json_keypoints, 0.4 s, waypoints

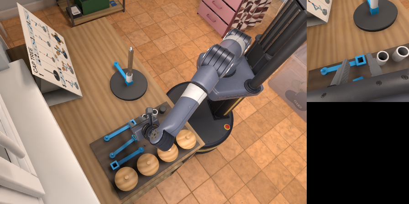R 581 262 103, 26 -67 -70, -93 -38 1, 41. Base. Camera 707 644 1005, -21 -45 -87, -97 20 13
{"arm": {"points": [549.8, 342.0, 187.0, 609.3, 273.5, 102.7, 552.6, 250.4, 103.6]}, "base": [0.0, 0.0, 0.000]}

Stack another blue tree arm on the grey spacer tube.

{"arm": {"points": [557.8, 318.8, 124.2, 618.7, 251.5, 39.9, 562.2, 227.8, 40.3]}, "base": [0.0, 0.1, 0.000]}
